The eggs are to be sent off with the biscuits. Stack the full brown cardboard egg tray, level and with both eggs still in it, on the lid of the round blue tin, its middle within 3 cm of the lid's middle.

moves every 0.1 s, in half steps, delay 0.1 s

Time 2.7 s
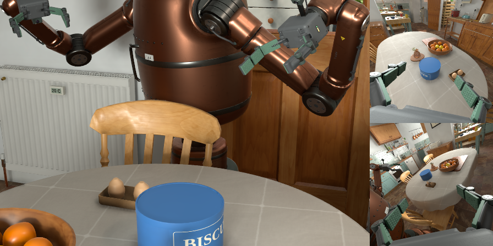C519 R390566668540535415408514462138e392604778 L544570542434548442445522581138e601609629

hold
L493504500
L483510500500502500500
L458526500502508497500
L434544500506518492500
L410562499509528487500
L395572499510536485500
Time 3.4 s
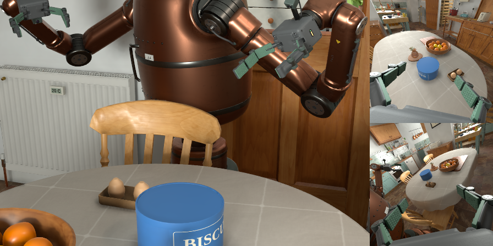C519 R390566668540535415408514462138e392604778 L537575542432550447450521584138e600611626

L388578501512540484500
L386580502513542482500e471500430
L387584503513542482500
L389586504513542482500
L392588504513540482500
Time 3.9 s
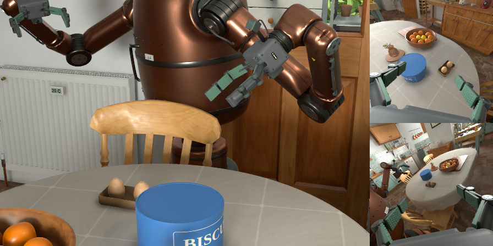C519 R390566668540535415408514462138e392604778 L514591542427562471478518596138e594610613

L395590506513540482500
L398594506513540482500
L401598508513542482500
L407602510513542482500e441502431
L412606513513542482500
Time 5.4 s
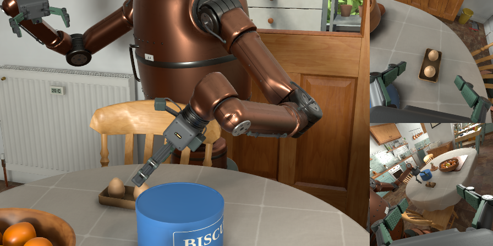C519 R390566668540535415408514462138e392604778 L478632546441578520532500595138e574611590

L493510503
L483524507500500500472
L465548514e477528511
L450566518500500500473e470538515
L446572520e466540517
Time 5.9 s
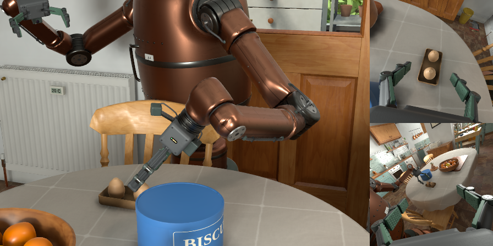C519 R390566668540535415408514462138e392604778 L473638547441578521532500595108e571615591

L450566518
L462550515
L473534510
L484518506
L493510503
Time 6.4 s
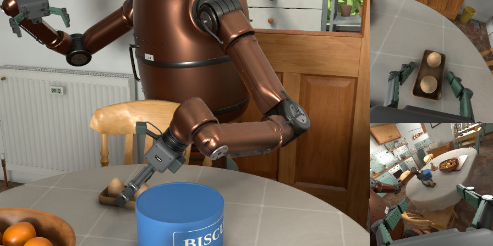C519 R390566668540535415408514462138e392604778 L466648550441578521532499595099e567619593

hold
L500500500499500502472
hold
hold
hold
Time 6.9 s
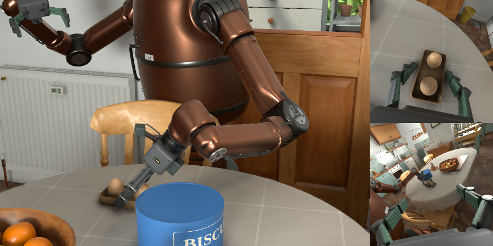C519 R390566668540535415408514462138e392604778 L465649550440578520532500595086e567620593

hold
hold
hold
L500492500
L500484500
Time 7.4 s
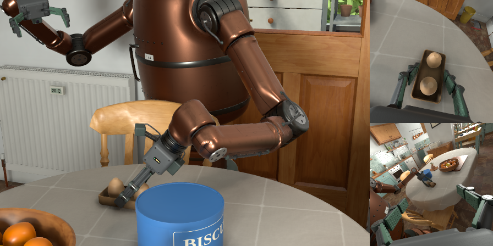C519 R390566668540535415408514462138e392604778 L465649550440578520532500595073e567620593

L501464498
L503444500
L505420496e501474471
L506404495e498468464
L507398490e496464460
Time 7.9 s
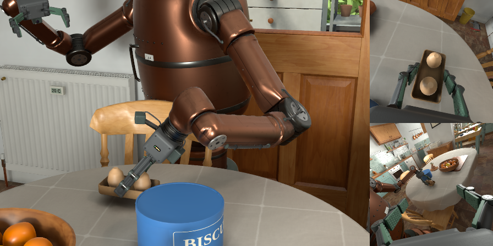C519 R390566668540535415408514462138e392604778 L466637549440578520532500595073e567616589

L508404489e496462460
L507424487e496468468
L505446489e497476476
L505470493e498486486
hold
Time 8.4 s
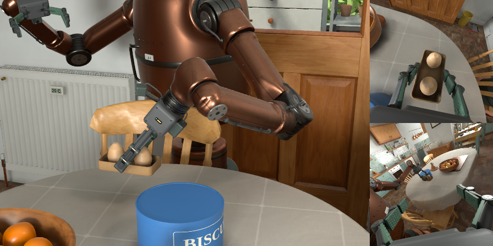C519 R390566668540535415408514462138e392604778 L467623547440578520532500595073e567610583

hold
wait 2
L502492497500498500500
L507484490
L516470477500490500500
L524462463500482500500
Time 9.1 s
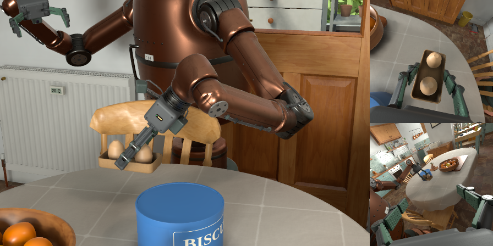C519 R390566668540535415408514462138e392604778 L468621546440578520532500595073e567609582

L538458443500472500500
L548460426500464500500e523480499
L556468412500458500500e524484505
L560474405500454500500e523486506
L562484402500452500500e524488507
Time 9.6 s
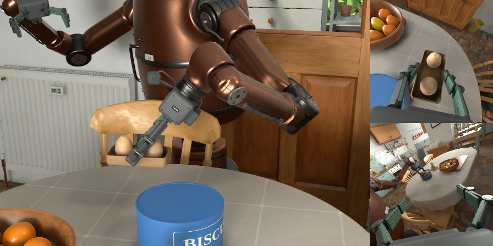C519 R390566668540535415408514462138e392604778 L476614533437578507510500599073e571605582

L562490402500452500500e523490506
L562498402498452499500e520492507
L562504402498452499500e515494506
L559512407498454499500
L556516412500456500500
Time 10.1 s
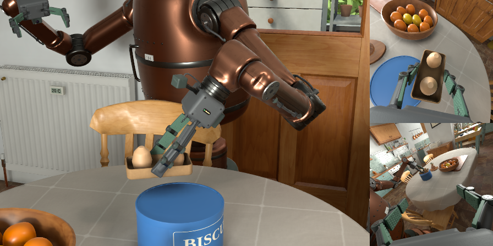C519 R390566668540535415408514462138e392604778 L489613513439578486477500597073e575603583

L548524426500464500500
L540526437498474499500
L529530457498484499500
L521530471
L512526484
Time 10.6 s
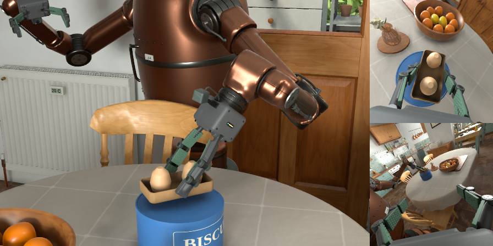C519 R390566668540535415408514462138e392604778 L497618500443578474458500591073e576603584

L506518492
L502510497
L500504500
hold
hold
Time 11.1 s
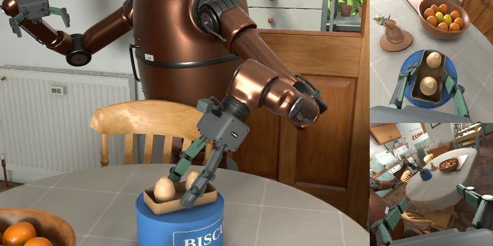C519 R390566668540535415408514462138e392604778 L498621498443578473457500590073e576604585

L500502500500500500518
hold
hold
hold
hold
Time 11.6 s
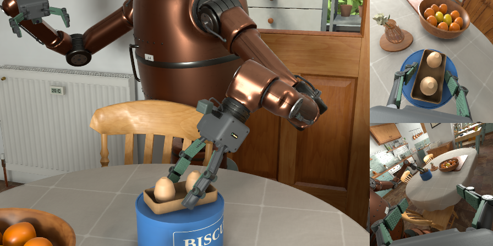C519 R390566668540535415408514462138e392604778 L498622498443578473457500590091e576604585

hold
L503494502500500500524
L510484507
L523464512e513490502
L539438518e522480503
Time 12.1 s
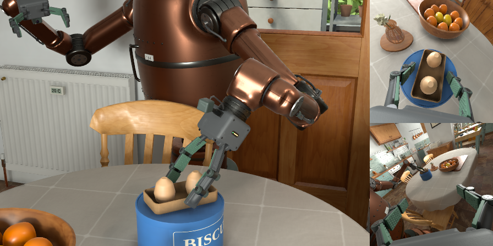C519 R390566668540535415408514462138e392604778 L499620499443578473457500590104e577604585

L553414526e532468503
L562394530e540456502
L566386532e540452499
L564388531
L553404526
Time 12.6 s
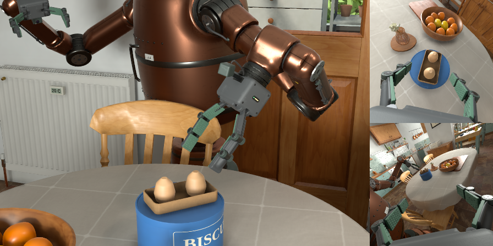C519 R390566668540535415408514462138e392604778 L511600504443578473457500590115e584596586

L539428521
L525454513
hold
hold
L502496501
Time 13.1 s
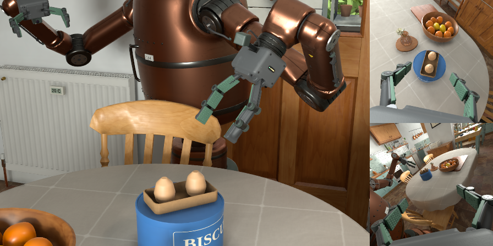C519 R390566668540535415408514462138e392604778 L516590507443578473457500590115e587591585

hold
hold
hold
hold
hold
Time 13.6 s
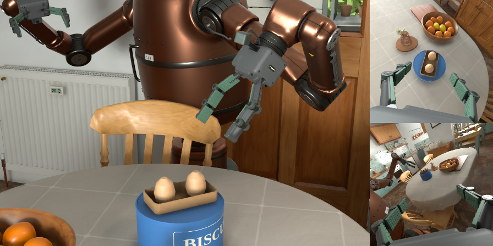C519 R390566668540535415408514462138e392604778 L516590507443578473457500590115e587591585

hold
hold
hold
hold
